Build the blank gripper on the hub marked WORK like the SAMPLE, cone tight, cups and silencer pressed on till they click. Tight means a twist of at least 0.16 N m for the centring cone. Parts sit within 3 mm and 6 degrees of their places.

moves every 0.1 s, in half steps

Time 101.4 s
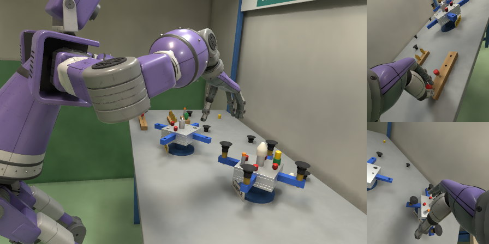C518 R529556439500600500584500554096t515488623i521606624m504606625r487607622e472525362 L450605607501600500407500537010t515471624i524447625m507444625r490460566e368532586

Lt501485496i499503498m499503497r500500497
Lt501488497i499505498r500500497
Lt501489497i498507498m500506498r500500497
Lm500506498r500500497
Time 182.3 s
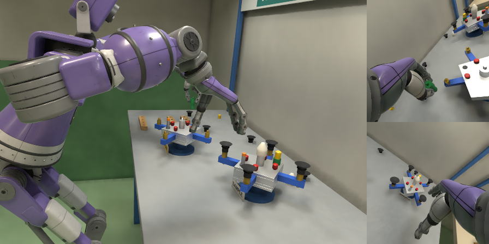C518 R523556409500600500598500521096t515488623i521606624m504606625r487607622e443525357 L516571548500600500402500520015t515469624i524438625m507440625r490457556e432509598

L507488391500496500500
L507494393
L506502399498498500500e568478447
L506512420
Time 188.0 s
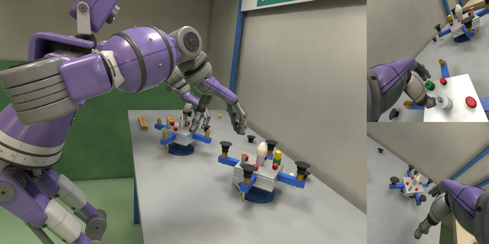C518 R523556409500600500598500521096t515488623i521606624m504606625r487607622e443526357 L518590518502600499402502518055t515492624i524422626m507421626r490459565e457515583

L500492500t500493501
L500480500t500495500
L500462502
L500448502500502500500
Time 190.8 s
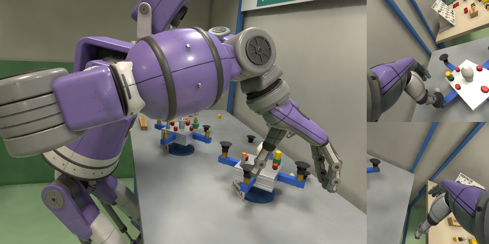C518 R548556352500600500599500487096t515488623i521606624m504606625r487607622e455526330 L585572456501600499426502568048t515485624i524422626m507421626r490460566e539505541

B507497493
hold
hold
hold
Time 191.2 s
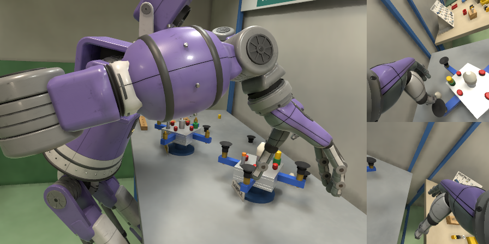C518 R547556350500600500599500486096t515488623i521606624m504606625r487607622e455526329 L585571454502600499427502568048t515485624i524422626m507421626r490460566e541505539

hold
hold
hold
hold
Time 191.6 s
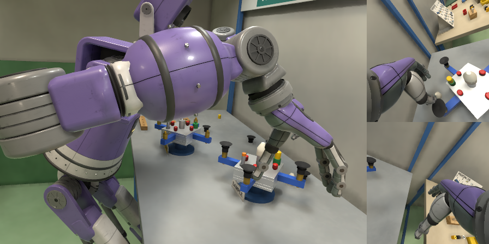C518 R548556350500600500599500486096t515488623i521606624m504606625r487607622e455526329 L586571454502600499427502568048t515485624i524422626m507421626r490460566e541505540

L502498500500504500500
L506494501500508500500
L510490500500514500500
L514488501500520500500
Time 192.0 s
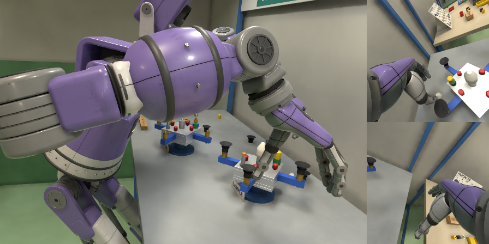C518 R548556350500600500599500486096t515488623i521606624m504606625r487607622e455526329 L587570454502600499431502573048t515485624i524422626m507421626r490460566e541505540

L519490503500528502500
L523492502502534502500
L527500501502536500500
L527510501500536500500
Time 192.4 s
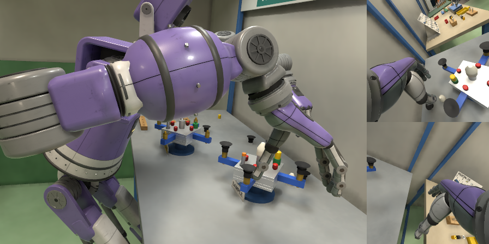C518 R548556350500600500599500486096t515488623i521606624m504606625r487607622e455526329 L592569454501600499450501586048t515485624i524422626m507421626r490460566e543509539

L525526502500536500500
L525542502500536500500
L523564502502532500500e520552478
L521584502502528500500e520556474
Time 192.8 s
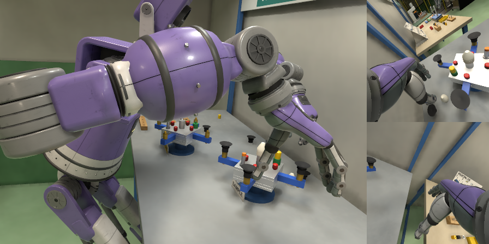C518 R548556350500600500599500486096t515488623i521606624m504606625r487607622e455526329 L597577454500600500473500596048t515485624i524422626m507421626r490460566e547520536

L514598501500522500500e514556477
L510598500500514500500
L504592501502508500500
L502570500
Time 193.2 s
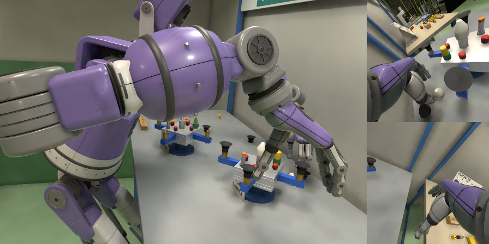C518 R548556350500600500599500486096t515488623i521606624m504606625r487607622e455526329 L599596455499600500484500599048t515485624i524422626m507421626r490460566e550532531

L500550502
L500532500500500498500
L500514500
hold
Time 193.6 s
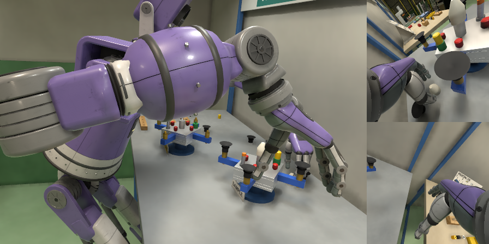C518 R548556350500600500599500486096t515488623i521606624m504606625r487607622e455526329 L599605455500600500485500599048t515485624i524422626m507421626r490460566e550536530

hold
L500510500
L500522500
L500532500
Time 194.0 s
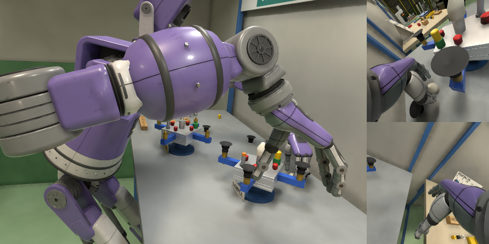C518 R548556350500600500599500486096t515488623i521606624m504606625r487607622e455526329 L599608455500600500485500599048t515485624i524422626m507421626r490460566e550537530

L500536500e503518491
L500534500e501514494
L500526500e501512494
L500512500e500508498
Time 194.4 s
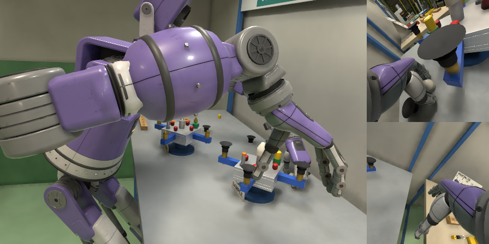C518 R548556350500600500599500486096t515488623i521606624m504606625r487607622e455526329 L599614455500600500485500599048t515485624i524422626m507421626r490460566e550541528

Le500502500
hold
hold
Lt500498500i500503500m500503500
Lt500495500i500505500m500506500
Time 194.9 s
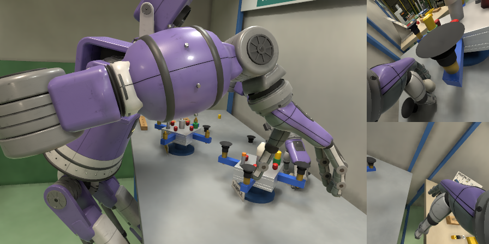C518 R548556350500600500599500486096t515488623i521606624m504606625r487607622e455526329 L599615455500600500485500599047t515484624i524422626m507422626r490460566e550541528

Li500505500
Lt500496500i500506500m500506500
Lt500497500i500506500m500506500
Lt500496500i500506500m500506500
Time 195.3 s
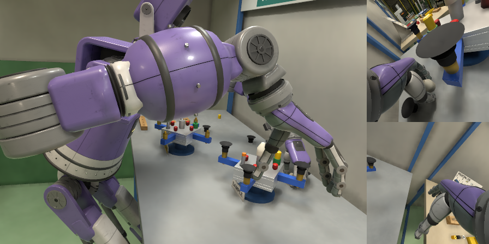C518 R548556350500600500599500486096t515488623i521606624m504606625r487607622e455526329 L599615455500600500485500599034t515479624i524430626m507430626r490460566e550541528

Lt500496500i500506500m500506500
Lt500496500i500506500m500506500
Lt500496500i500506500m500506500
Lt500499500i500502499m500501499
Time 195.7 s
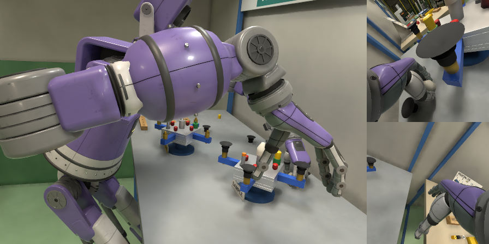C518 R548556350500600500599500486096t515488623i521606624m504606625r487607622e455526329 L599615455500600500485500599025t515477625i524436626m507437626r490460566e550541528

Lt500491498i499504498m499503498r500500499
Lt501483496i499507498m499507497r500500497
Lt502479494i499509497m499509496
Lr500500497
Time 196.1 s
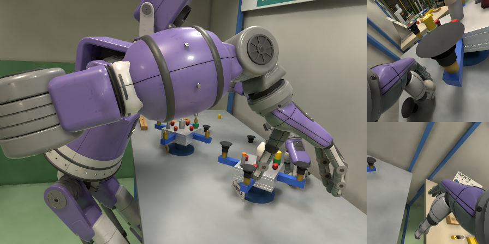C518 R548556350500600500599500486096t515488623i521606624m504606625r487607622e455526329 L599615455500600500485500599023t515474624i524437625m506437625r490460563e550541528

L500498500t502480494i498511496m500510496r500500497
L500490500i498511497r500500497
L504478497r500500497
L514464485498496500500
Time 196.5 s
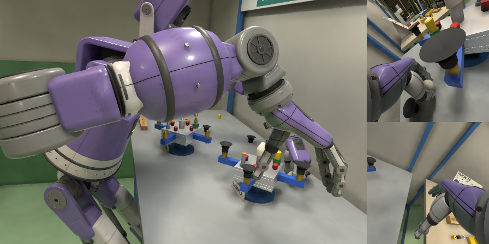C518 R548556350500600500599500486096t515488623i521606624m504606625r487607622e455526329 L599613455500600500485500599022t515474624i524437625m506437625r490460560e550540529

L525450471498492500500r500499497
L537438455500484500500e517462458
L542428442500476500500e521452445
L537422434500470500500r500499499e515444447
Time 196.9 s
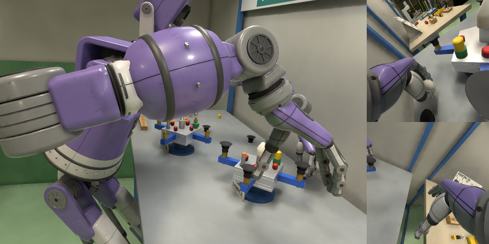C518 R548556350500600500599500486096t515488623i521606624m504606625r487607622e455526329 L606600446500600499474501597022t515474624i524437626m506437625r490459557e553533521

L525418437500466500500e512440451
L506414442500464500500e502424465
L487418450500462500500i498512496r500499499e493410475
L465422462500462498500
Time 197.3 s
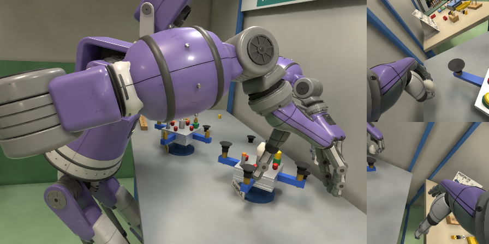C518 R548556350500600500599500486096t515488623i521606624m504606625r487607622e455526329 L608582433500600500450500587022t515474624i524437626m506437625r490458556e554517513

L446426473500462500500
L426432485500462500500
L412438496500464502500e463412511
L403448505500466502500e472450527
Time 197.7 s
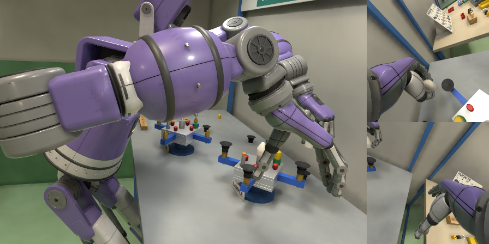C518 R548556350500600500599500486096t515488623i521606624m504606625r487607622e455526329 L593568429501600500429500570022t515474624i525437625m506437625r490457555e547496512

L401458512498470502500e480476538
L398464518498472500500e480476534
L400474522500476502500e487488527
L408486521500480502500
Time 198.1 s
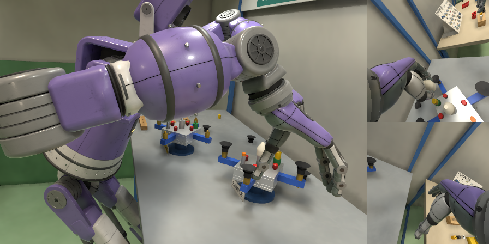C518 R548556350500600500599500486096t515488623i521606624m504606625r487607622e455526329 L572560433501600499416502554022t515474624i525437625m506437625r490457555e543491520

L428498519500486502500
L451506513500492502500
L473512509502494502500
L491508504
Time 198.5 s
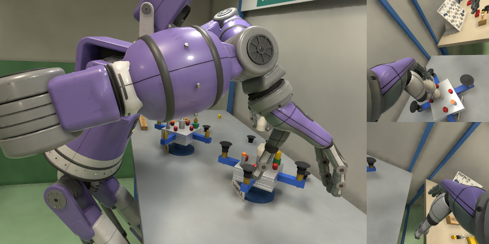C518 R548556350500600500599500486096t515488623i521606624m504606625r487607622e455526329 L561561436501600499412501548022t515474624i525437625m506437625r490457555e542489521

L496504501500500502500t503480494i497512496
hold
L500500500500500502500
hold
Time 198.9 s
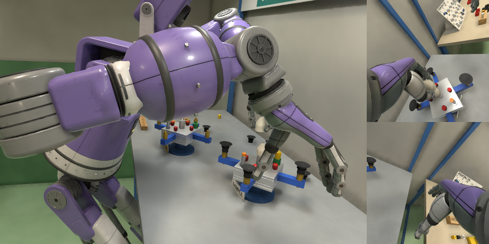C518 R548556350500600500599500486096t515488623i521606624m504606625r487607622e455526329 L560561436500600499412501548022t516474624i524437625m506438625r490457555e542489521

hold
hold
B498502500
B496506500
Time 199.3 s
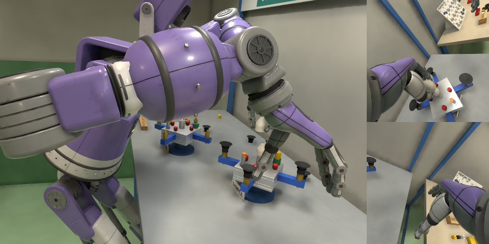C518 R548556350500600500599500486096t515488623i521606624m504606625r487607622e455526329 L560561437500600500412500548022t516474624i524437625m506438625r490457555e542489521

B493510500
B490514500
B487518500
B484522500
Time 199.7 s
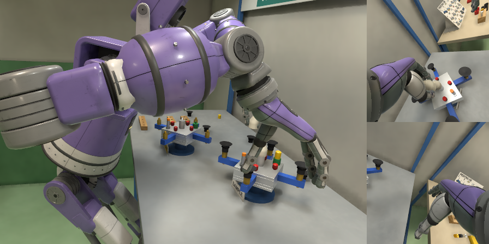C518 R544556358500600500599500486096t515488623i521606624m504606625r487607622e452526335 L556561444500600500412500548022t516474624i524437625m506438625r490457555e539489527

B482525500
B480528501
B478531501
B476534500
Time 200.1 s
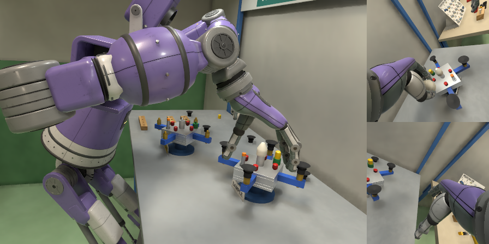C518 R537556371500600500599500486096t515488623i521606624m504606625r487607622e445526348 L549561457500600500412500548022t516474624i524437625m506438625r490457555e532489540

B475536500
B474537500
Lm500509497 B474538500
B473538500
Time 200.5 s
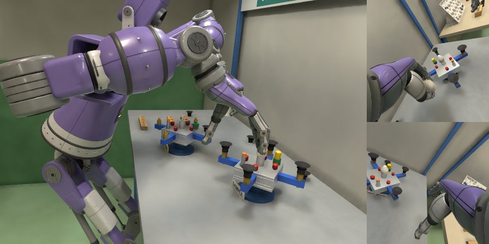C518 R528556389500600500599500486096t515488623i521606624m504606625r487607622e436526365 L540561475500600500412500548022t516474624i524437625m506437625r490457555e523489557

B472539500
B472539500
B473538500
B474536501
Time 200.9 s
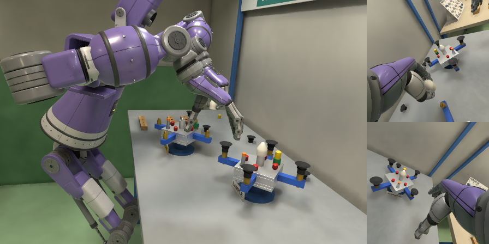C518 R519556407500600500599500486096t515488623i521606624m504606625r487607622e427526383 L531561493500600500412500548022t516474624i524437625m507437625r490457555e514489575

B475535501
B477533500
B479531500
B481527500
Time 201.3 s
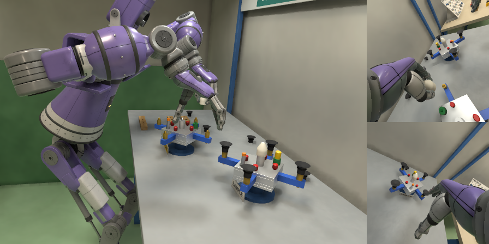C518 R511556422500600500599500487096t515488623i521606624m504606625r487607622e419526399 L523561508500600500412500547022t516474624i524437625m507437625r490457555e506489591

B483524500
B485521500
B487517500
B490514500
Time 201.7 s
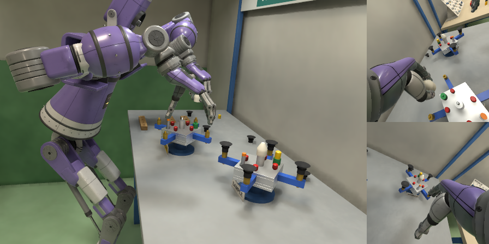C518 R506556432500600500599500486096t515488623i521606624m504606625r487607622e414526409 L518561518500600500412500547022t516474624i524437625m507437625r490457555e500489601

B494510500
B497505500
hold
hold
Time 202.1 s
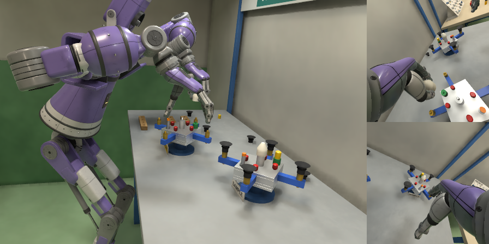C518 R505556434500600500599500486096t515488623i521606624m504606625r487607622e412526412 L517561520500600500412500547022t516474624i524437625m507437626r490457555e499489604

hold
hold
hold
Re496488501 L496502499500496500500e503490491
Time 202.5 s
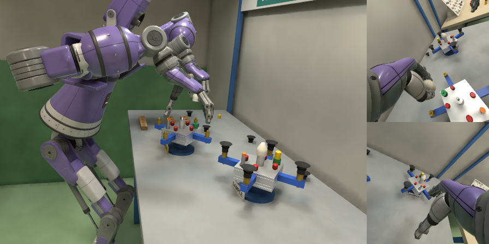C518 R505556433500600500599500487096t515488623i521606624m504606625r487607622e412526412 L517561519500600500412500547022t516474624i524437625m507437626r490457555e499489604

L487506494500492500500
L476514490500486500500
L468526490500478500500
L459528485500472500500
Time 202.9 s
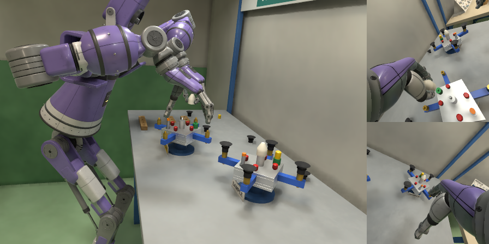C518 R505556433500600500599500486096t515488623i521606624m504606625r487607622e412525412 L512565517500600499406500535022t516474624i524437625m507437626r490457555e500488598

L452538482500468500500
L459544485500472500500e516520430
L470544489500480500500e521538449
L483538495500490500500
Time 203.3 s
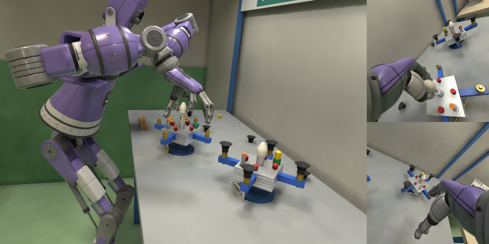C518 R505556433500600500599500486096t515488623i521606624m504606625r487607622e412525412 L504574515500600499402500518022t516474624i524437625m507437626r490457555e503492584

L494528499
L500514500
hold
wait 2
L502500500
